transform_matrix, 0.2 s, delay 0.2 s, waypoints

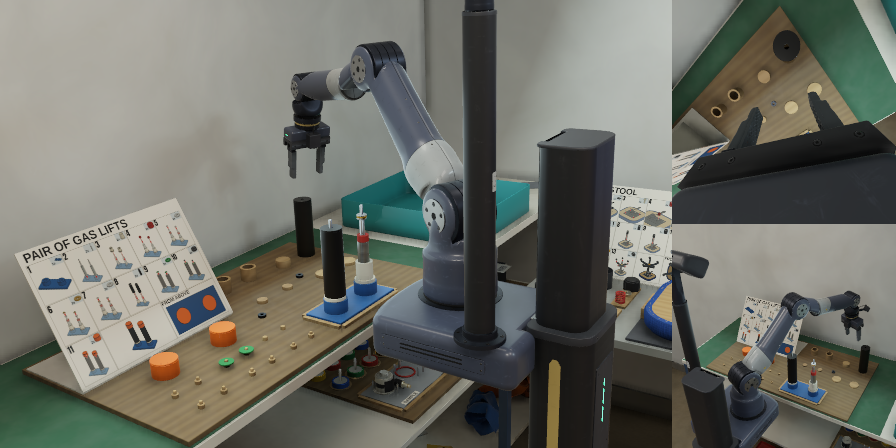R 644 -256 1094, 16 -7 -98, -39 -92 0, 67. Base. Camera -616 1249 1589, 58 -75 -31, -80 -60 -6
matrix: 0.907 -0.388 0.164 0.644 -0.382 -0.922 -0.067 -0.256 0.177 -0.002 -0.984 1.094; gripper: 0.067
base: 0.000 0.000 0.000

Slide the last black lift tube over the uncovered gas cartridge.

matrix: 0.875 -0.451 0.174 0.698 -0.442 -0.892 -0.089 -0.303 0.195 0.001 -0.981 1.045
base: 0.000 0.000 0.001
